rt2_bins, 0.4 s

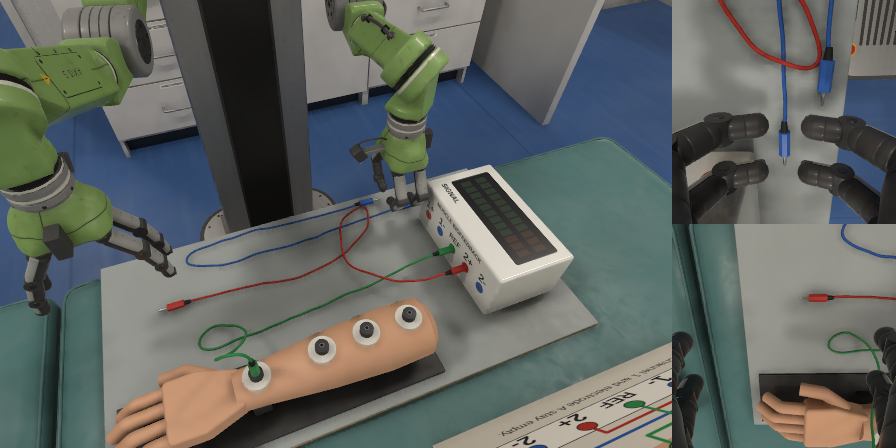R 441 -298 160, 0 0 -100, 0 100 0, 126, tips 18 -74 147, 18 74 147, -18 74 147, -18 -74 147. L 359 163 52, 0 0 -100, -100 5 0, 20, tips 18 18 130, 18 -18 131, -18 -18 131, -18 18 130. Base. Camera 827 -140 612, -60 24 -76, 37 93 0

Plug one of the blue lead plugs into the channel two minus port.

0 128 128 128 128 128 128 0 128 128 128 128 128 128 128 128 128 128 128 128 128 128 106 124 128 133 214 128 128 128 128 128 128 128 128 128 128 128 128 128 128 128
